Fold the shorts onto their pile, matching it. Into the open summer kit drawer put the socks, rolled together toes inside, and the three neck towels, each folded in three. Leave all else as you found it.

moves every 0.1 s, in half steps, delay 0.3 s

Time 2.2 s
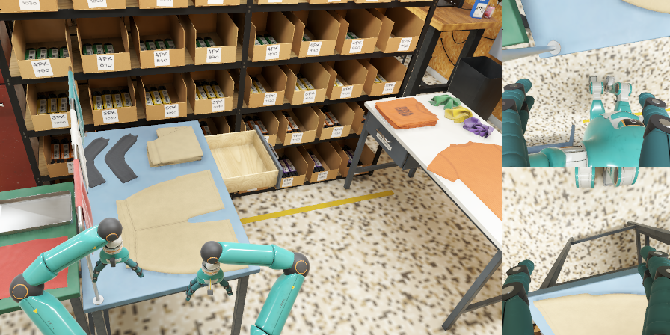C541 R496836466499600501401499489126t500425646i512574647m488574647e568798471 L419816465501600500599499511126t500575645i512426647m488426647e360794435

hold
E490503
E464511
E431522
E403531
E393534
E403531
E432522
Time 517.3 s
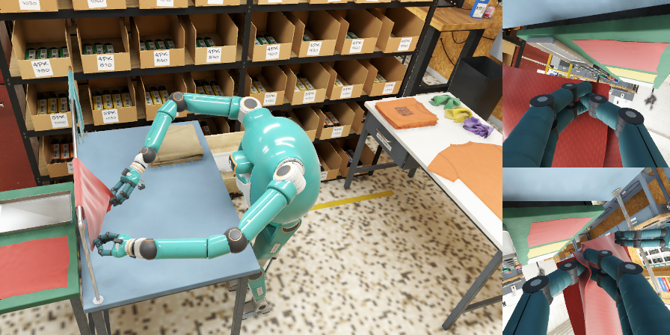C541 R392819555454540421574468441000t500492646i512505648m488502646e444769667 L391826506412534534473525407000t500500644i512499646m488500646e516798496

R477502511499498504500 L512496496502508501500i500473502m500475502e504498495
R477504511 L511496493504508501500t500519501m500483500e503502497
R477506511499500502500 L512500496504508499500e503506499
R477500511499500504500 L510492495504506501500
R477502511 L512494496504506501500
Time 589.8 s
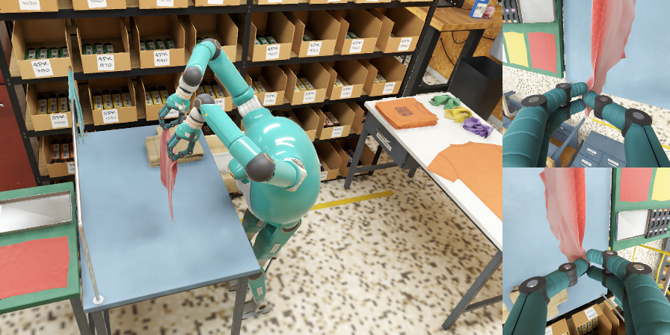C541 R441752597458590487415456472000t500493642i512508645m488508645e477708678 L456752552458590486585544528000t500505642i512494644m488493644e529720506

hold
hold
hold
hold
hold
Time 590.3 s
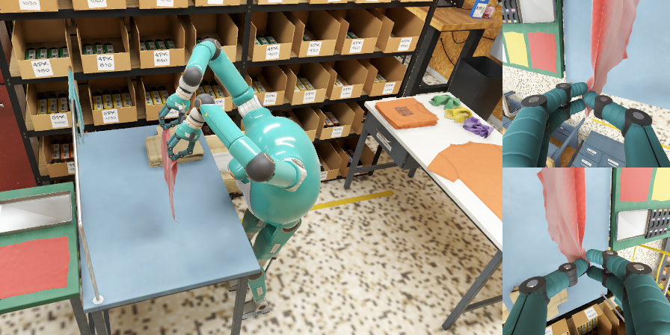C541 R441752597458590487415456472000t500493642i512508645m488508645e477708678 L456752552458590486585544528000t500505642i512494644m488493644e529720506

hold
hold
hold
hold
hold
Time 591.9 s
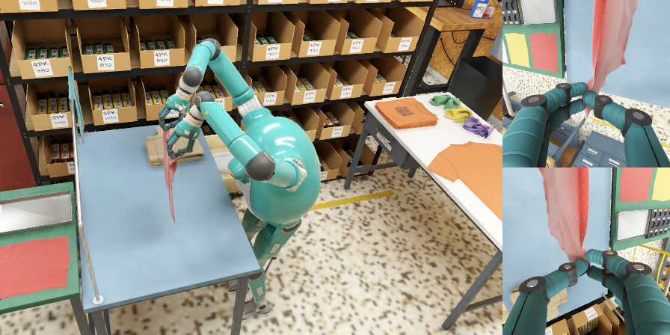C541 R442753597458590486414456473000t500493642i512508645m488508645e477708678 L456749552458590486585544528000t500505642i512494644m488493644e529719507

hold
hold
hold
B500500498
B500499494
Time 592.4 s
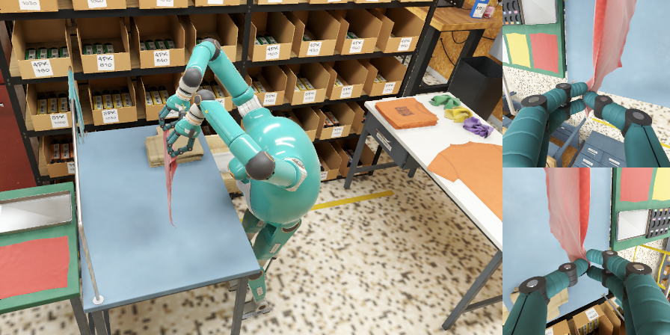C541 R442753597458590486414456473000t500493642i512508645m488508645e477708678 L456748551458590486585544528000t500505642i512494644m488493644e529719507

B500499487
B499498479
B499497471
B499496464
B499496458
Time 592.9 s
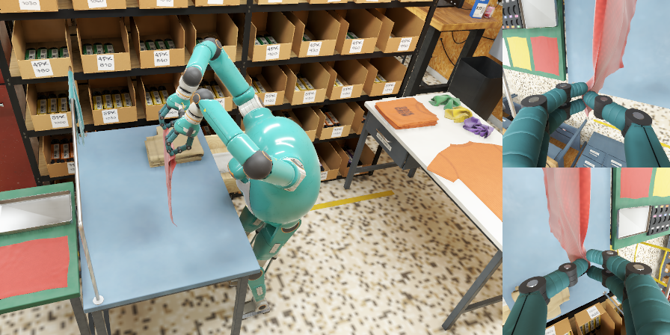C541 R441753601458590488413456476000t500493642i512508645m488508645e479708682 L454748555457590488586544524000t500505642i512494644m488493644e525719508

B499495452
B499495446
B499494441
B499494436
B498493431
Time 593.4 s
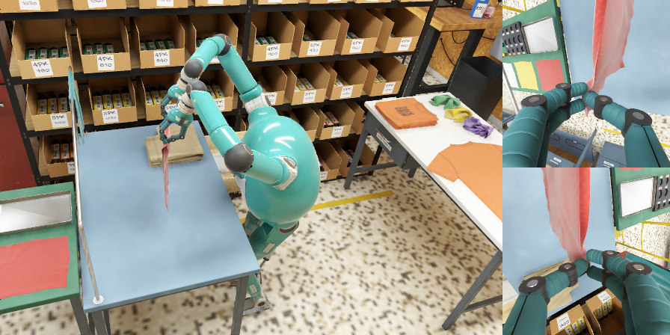C541 R440753623456590495411456490000t500493642i512508645m488507645e491708696 L445748575456590495589544510000t500505642i512494644m488493644e507719517

Lm500514493 B498493427
B498493424
B498492420
B498492418
B498492417
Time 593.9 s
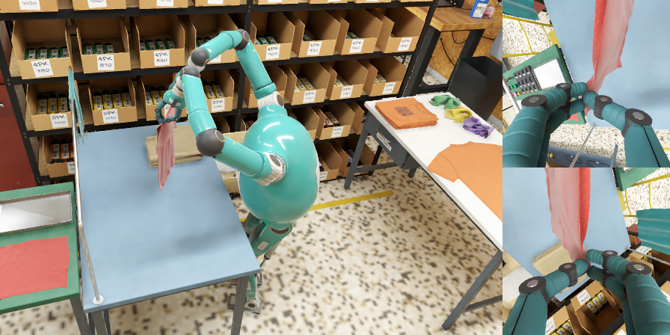C541 R445753652456590505411456511000t500493642i512508645m488507645e508708710 L439748605456590505589544489000t500505642i512494644m488493644e488719532

B498492416
B498492415
B498492416
B498492417
B498492418
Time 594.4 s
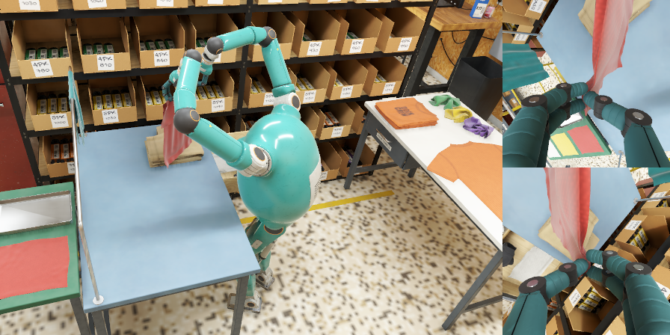C541 R463753692461590520420456541000t500493642i512508645m488507645e546708725 L442748650461590520580544459000t500505642i512494644m488493644e462719567

B498492420
B498492423
B498492426
B498493430
B498494435
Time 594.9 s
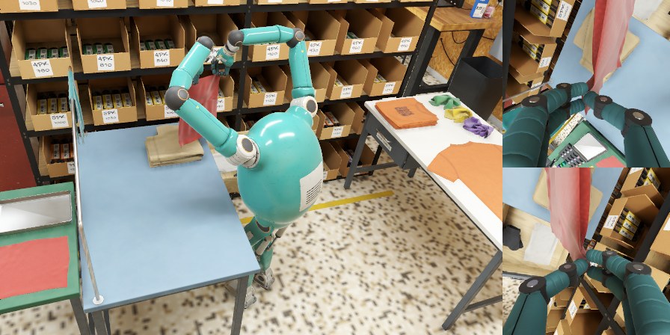C541 R491753720468590531436456563000t500493642i512508645m488507645e579708727 L457748686468590531564544437000t500505642i512494644m488493644e452719601

B499494441
B499495446
B499495451
B499496457
Lt500482489 B499497464
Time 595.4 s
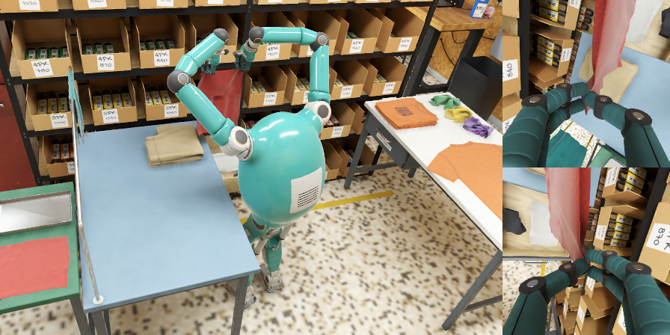C541 R517753735476590537453456576000t500494642i512508645m488507645e605708721 L477748710477590537547544424000t500505642i512494644m488493644e451719629

B499497471
B500498478
B500498485
B500499492
hold
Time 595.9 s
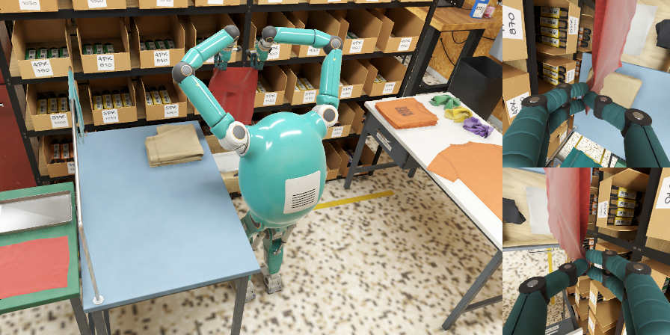C541 R533753741481590540463456582000t500494642i512507645m488507645e618708715 L489748721481590540537544418000t500505642i512494644m488493644e454719644

hold
hold
hold
hold
hold
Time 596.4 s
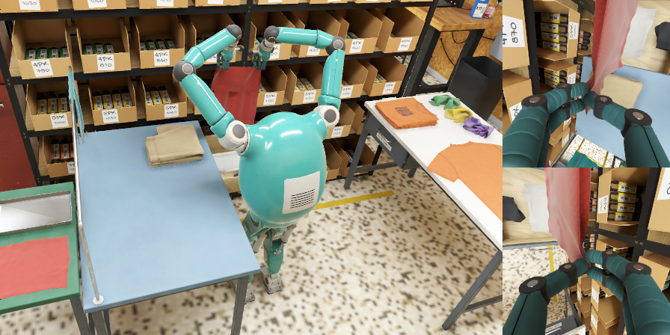C541 R534753741482590540464456582000t500494642i512507645m488507645e619708715 L491748722482590540536544418000t500505642i512494644m488493644e454719645

hold
hold
R500500500
hold
hold
hold
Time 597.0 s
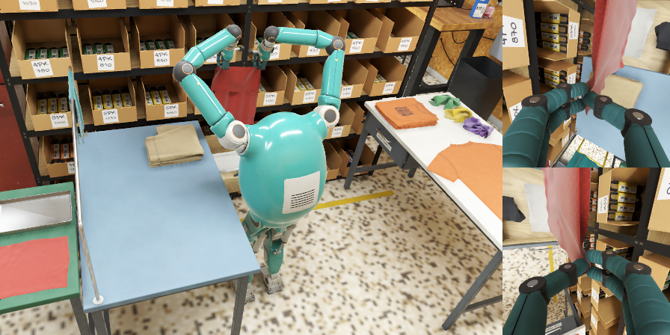C541 R534753741482590540464456582000t500494642i512507645m488507645e619708715 L491748722482590540536544418000t500505642i512494644m488493644e454719645

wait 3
R511524492498502499500 L509524495496502498500
R521546483495504497500 L518548491495504497500
R526556481493506497500 L521558488493506497500
R525554481493504497500 L521556488493506497500
R525556481493504497500 L521556488493504497500
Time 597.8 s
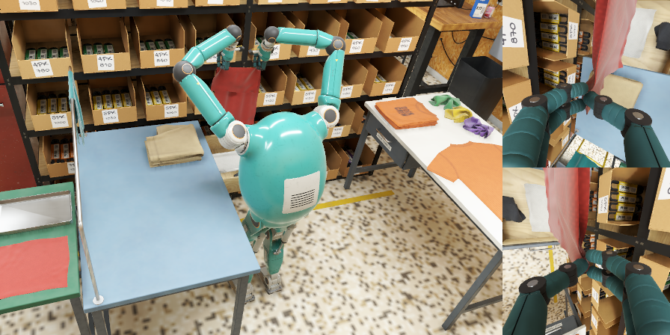C541 R536757740483590539465457583000t500494642i512507645m488507645e621709716 L492752722483590539536543417000t500505642i512494644m488493644e453721646

R525556481493506497500e514508507 L521558488493504497500
R525556481494506499500e513504501 L521558488493506497500
R525556481493504497500 L519558487493506497500
R519556478493502497500 L515556483493502497500e494510504
R513558477490500498500 L510558478492500498500
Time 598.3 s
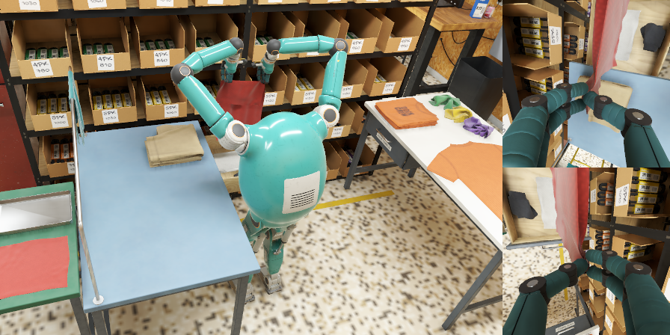C541 R542772735487593534468463587000t500493642i512507645m488507645e624711718 L498767718487593534533536413000t500505642i512494644m488493644e451725649

R509558476490500498500 L507558477492500498500
R509556476493500497500 L507556477491500496500
R508558477493500497500e487506509 L507558477491500496500
R508560477490500498500 L507560475493500497500
R509558476490500498500 L509560476493502497500
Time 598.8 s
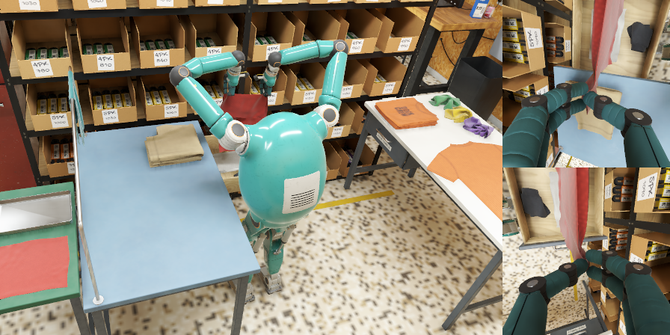C541 R546788729490596528468470590000t500493642i512507645m488507645e624715721 L501783713490596528532530410000t500505642i512494644m488493644e448729650

R510560478493500497500 L508560477491502496500
R508560484495500497500 L505560485492500498500
R504558491 L502558490
R502538496498500499500 L500536496
R501512498
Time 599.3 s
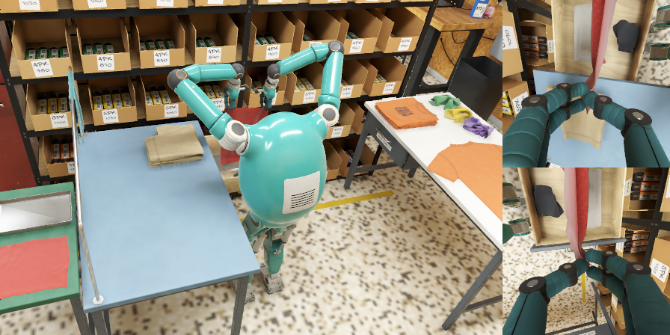C541 R548804723493597521467478592000t500493642i512507645m488507645e620718725 L504799707493598521533522408000t500505642i512494644m488493644e446735653

hold
hold
L500500500
hold
hold
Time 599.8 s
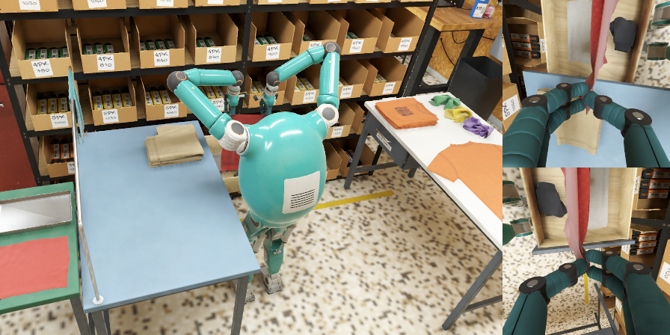C541 R549810721493598520467479592000t500493642i512507645m488507645e618720727 L504805706493598520533521408000t500505642i512494644m488493644e446737654

R498506510 L497506507
R493514519 L491514518
R491520524e490506506 L491520524
R493520525502500501500 L491520524503500499500e501506507
R493518525 L489518524
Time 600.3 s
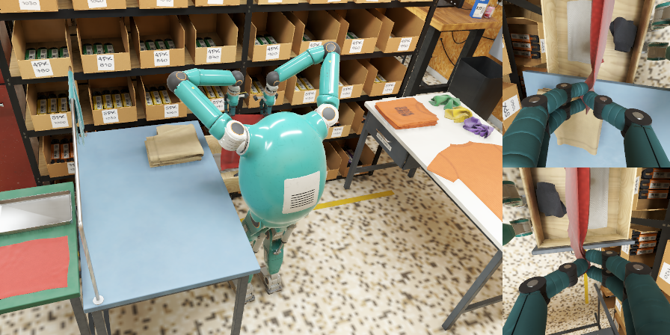C541 R548811723493598520467479592000t500493642i512507645m488507645e617721728 L504806707493598520533521408000t500505642i512494644m488493644e446738655

R491518524 L490516522502500501500
R491520524502500501500 L489520524502500501500
R493520525 L491520524
R493520525502500501500 L491518524504500502500
R493518523504500502500 L491518524
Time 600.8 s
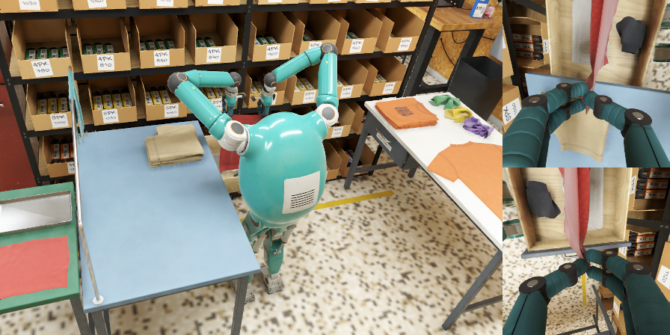C541 R546816729493598521467478592000t500493642i512507645m488507645e614724730 L501812713493598520533522408000t500505642i512494644m488493644e446741658

R493518523505500503500 L489518524504500502500
R491520524 L489518524505500503500
R491520524504500500500 L491518524
R493520525504498500500 L491520524504500500500
R493520523505500503500 L492520523506502501500
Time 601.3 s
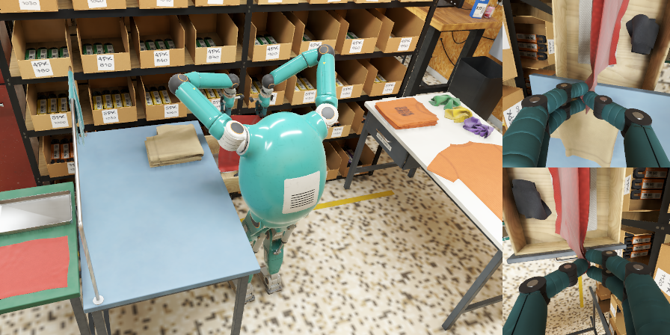C541 R544821735491597523468475591000t500493642i512507645m488507645e613726732 L499816719492597523533524409000t500505642i512494644m488493644e447743660

R493522523 L491520520
R492522521504500502500 L491522520504500502500
R492524521504500502500 L492524521505500503500
R494524522505500503500e489512506 L492522521
R494524522e487512505 L491522520504500502500
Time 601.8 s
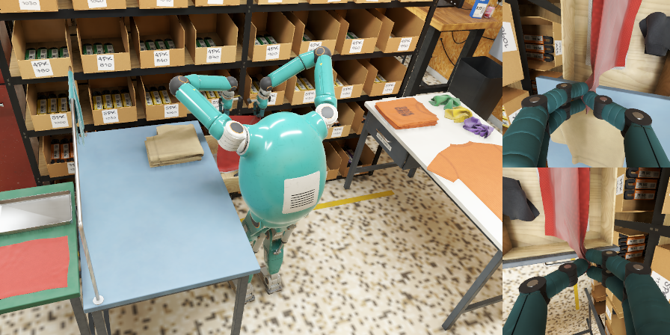C541 R541827742490596527468472590000t500493642i512507645m488507645e609731735 L496822726491596527532528410000t500505642i512494644m488493644e447748663

R494522522504500500500e487512505 L491522520504500502500
R492524521504500500500e488514507 L492524521504500502500
R492524521504500502500e490512506 L491522520505500503500
R494524522504500502500e492514507 L491524520
R494522522505500503500 L492520523506500501500
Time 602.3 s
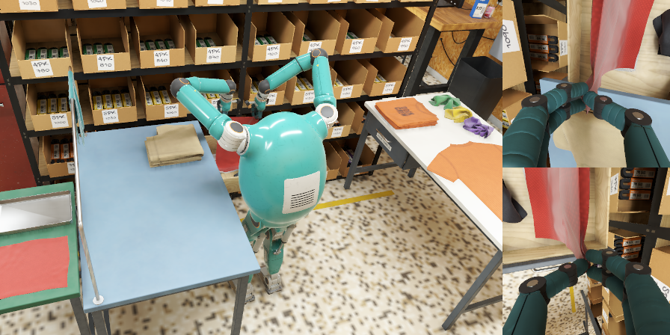C541 R539832748489595530468468589000t500493642i512507645m488507645e606734736 L495828731490595530532532411000t500505642i512494644m488493644e448751666

R494524522 L492524521
R492524521504500502500 L491522520504500502500
R492524521506500501500 L491522520505500503500
R494524522506500501500 L491522520505500503500e506510510
R494524522505500503500 L491522520505500503500e506510510
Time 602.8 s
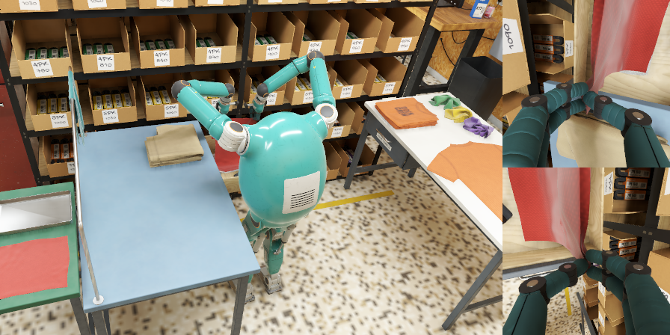C541 R537839754488593533468464588000t500493642i512507645m488507645e603739738 L492835738489593534532536412000t500505642i512494644m488493644e449756669

R494522522505500503500 L492522521505500503500e505512509
R494524522505500503500 L492524521505500503500
R494524522505500503500 L492522521506500501500
R494524522 L490522522506500501500
R494524522504500500500 L491522520505500503500
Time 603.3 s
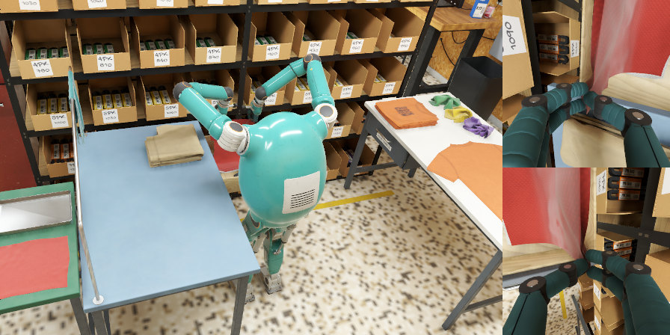C541 R535845759486592538469460586000t500493642i512507645m488507645e601743740 L491840743487592537531540414000t500505642i512494644m488493644e450759671

R494524522506500501500 L491522520505500503500
R492524521505500503500 L491522520505500503500
R492524521505500503500 L491524520504500502500
R494522522505500503500e488518503 L492522521505500503500
R494522522505500503500 L491522520505500503500
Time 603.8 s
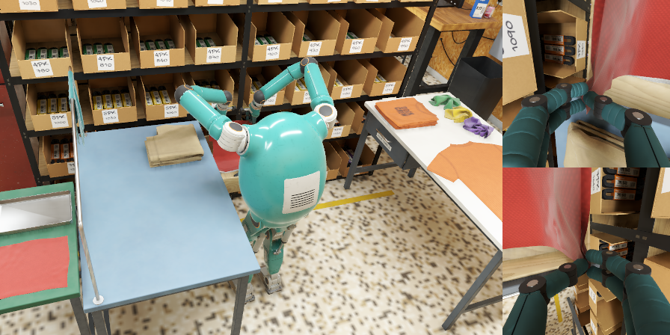C541 R533852765485590542469455584000t500494642i512507645m488507645e598750741 L488847749485589542530545416000t500505642i512494644m488493644e451765674

R495516515 L493516514
hold
hold
L498498499
hold
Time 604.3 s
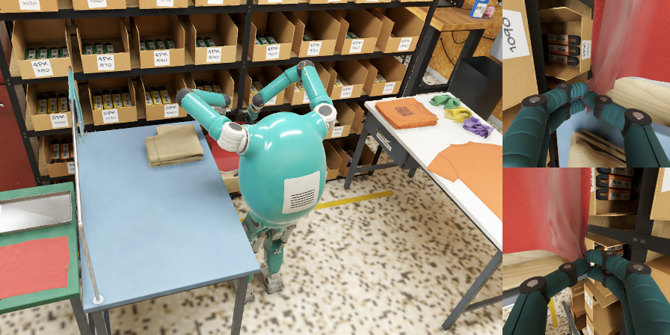C541 R531857770483588545470452582000t500494642i512507645m488507645e595754742 L487852754484588545530548417000t500505642i512494644m488493644e453769676

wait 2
R502500501
hold
R503508495502502501500 L501508494503500499500
R505520489504502500500 L504520486504502500500
R508528484506500501500 L504530482505502503500
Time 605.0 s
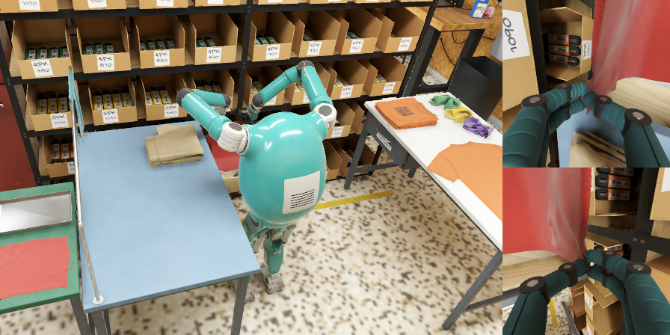C541 R531857770483588545470452582000t500494642i512507645m488507645e595754742 L487852754484588545530548417000t500505642i512494644m488493644e453769675

R508528484506500501500 L505530480505500503500e499514497
R508528484504502502500 L507528481505500503500
R508528484504502502500 L507528481
R509530482505500503500 L506532478504500502500
R508526484508500502500 L506528478505500503500
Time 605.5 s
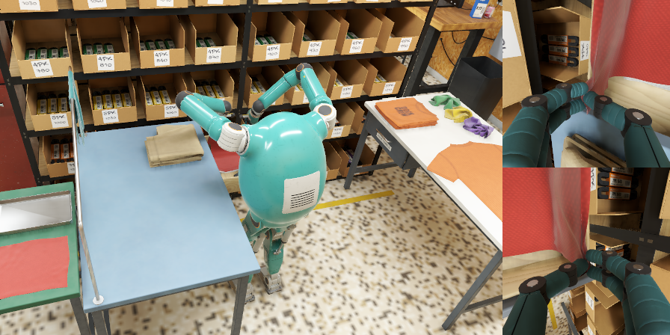C541 R533863767483585549472448581000t500494642i512507645m488507645e594759743 L488858750483585550528553420000t500505642i512494644m488493644e452773674

R509524482506500501500 L506528478507500503500
R508524479506500501500e493520501 L506526478508500502500
R508524479505500503500e493520501 L507526477506500501500
R508522479505500503500 L505526476504500502500
R509522480 L507526477504500502500
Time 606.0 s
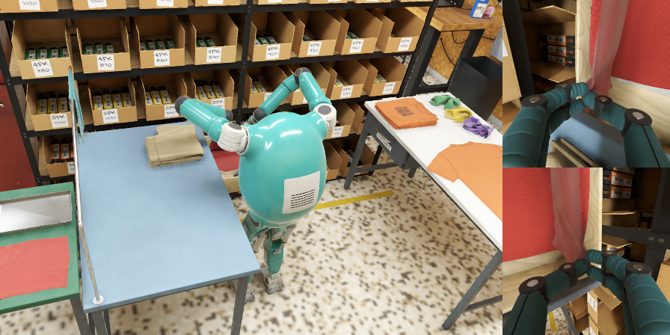C541 R534870762482582554473443578000t500494642i512507645m488507645e593766743 L490866745481582554527557423000t500505642i512494644m488493644e450779673

R510522478504500502500 L507526477504500502500e501518498
R508520477505500503500 L507526475504500502500
R508522477504500500500 L507524475504500502500
R508522479504500500500 L507524475504500502500
R508522479504500502500 L507524477504500502500
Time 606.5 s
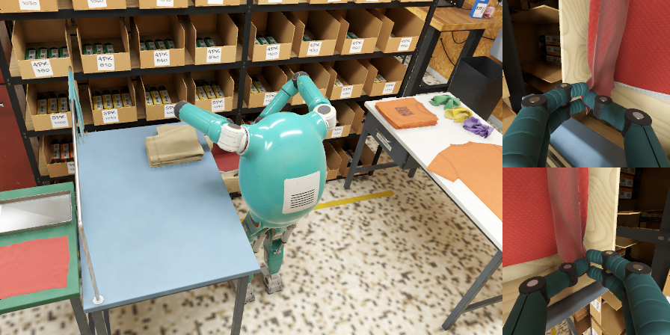C541 R536875757480580556474440576000t500494642i512507645m488507645e593771744 L491872740480580557527560425000t500505642i512494644m488493644e450784672

R508520477504500502500 L507526475504500502500
R508520477504500502500e489524495 L507526475504500502500
R508522479506500501500 L507526475504500502500
R508522477e501534498 L507524477504500502500
R510522478504500502500e515544501 L507524475504500502500
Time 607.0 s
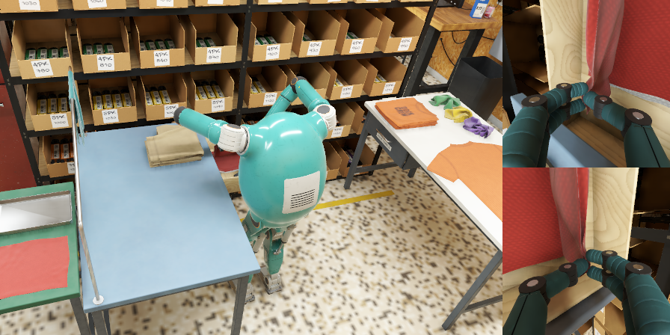C541 R538881751479578560475437573000t500494642i512508645m488507645e591779743 L494879733479577560526563427000t500505642i512494644m488493644e450792670

R509520480504500502500e514540498 L509524476504500502500
R508520479504500502500e503532495 L507524475504500502500
R508520477 L507522475
R508520477502500501500 L507524475502500501500
R508518477 L507522475e504520495
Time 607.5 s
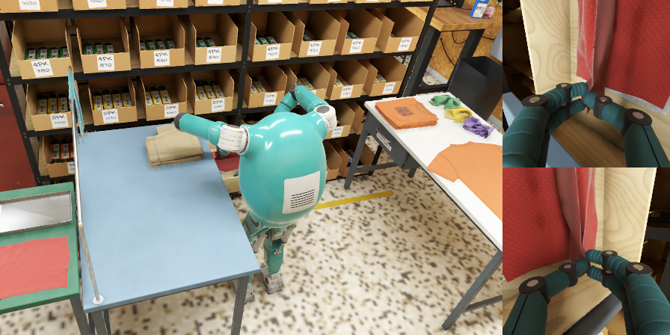C541 R540886745478575562475434571000t500494642i512508645m488507645e592788742 L496885727478575563525566429000t500505642i512494644m488493644e450799668

R508518477504500502500e503534495 L507522475502500501500e504520495
R508520477e514542493 L507520475e505522494
R509520476503500499500e512540493 L508522473502500501500e506524492
R508518477 L509520476504500502500e506522492
R507520477502500501500 L509524476e506524492
